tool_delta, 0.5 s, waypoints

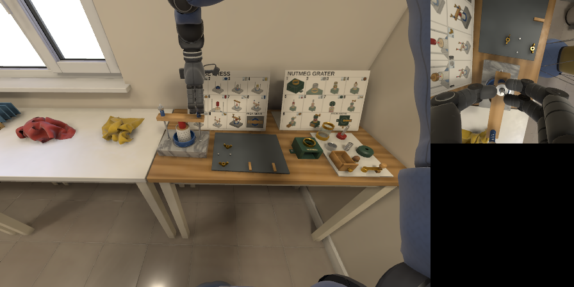R -69 323 552, 1 100 -3, 4 -3 -100, 12, tips 0 -21 159, 15 14 161, -15 13 161. Base. Head -6 42. Camera 1349, 0 68 74, 100 0 0

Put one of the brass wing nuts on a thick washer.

R511503479504499503520t500493500i500512499m500513500 B500500500
